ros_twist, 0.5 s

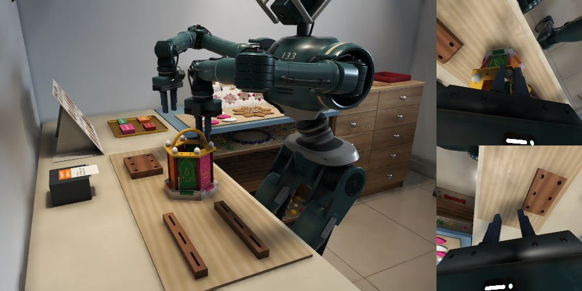R 404 -266 991, -1 0 -100, 87 50 -1, 34. L 363 -39 945, 0 0 -100, -64 77 0, 17. Base. Camera 754 944 1294, -39 -86 -34, -91 41 -1

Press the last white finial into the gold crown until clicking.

right_twist: {linear: {x: 0.000, y: 0.000, z: 0.000}, angular: {x: 0.00, y: 0.00, z: 0.00}}
right_gripper: {position: 0.034}
left_twist: {linear: {x: 0.001, y: -0.001, z: 0.003}, angular: {x: 0.00, y: 0.00, z: 0.00}}
left_gripper: {position: 0.000}
cmd_vel: {linear: {x: 0.000, y: 0.000}, angular: {z: 0.000}}
